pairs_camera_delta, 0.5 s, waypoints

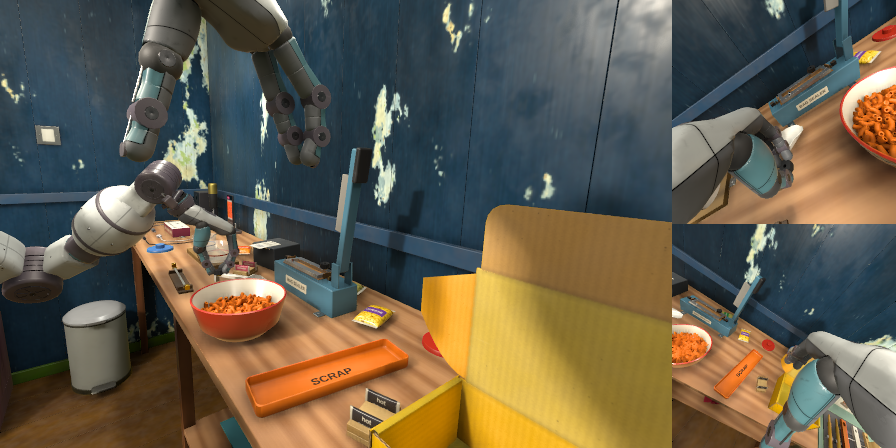R -93 -71 296, -2 98 18, 81 -9 58, 119, tips 21 -14 152, 30 130 154, 6 130 155. L -308 112 868, -1 98 18, -80 10 -59, 13, tips 20 -42 152, 33 -75 154, 9 -74 154. Base. Camera 345, 2 -98 -18

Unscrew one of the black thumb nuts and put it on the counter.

R: position x=+1 y=+1 z=+0 rotation rx=-0.1 ry=+0.0 rz=+0.0 thumb thumb_x=+0 thumb_y=+0 thumb_z=+0 | L: position x=-1 y=+51 z=+8 rotation rx=-0.2 ry=-0.1 rz=+0.2 grip=-13 thumb thumb_x=+2 thumb_y=-11 thumb_z=-3 index index_x=-1 index_y=+7 index_z=-2 middle middle_x=-1 middle_y=+4 middle_z=-2 | base forward=+0 left=+0 turn_left=+0.0
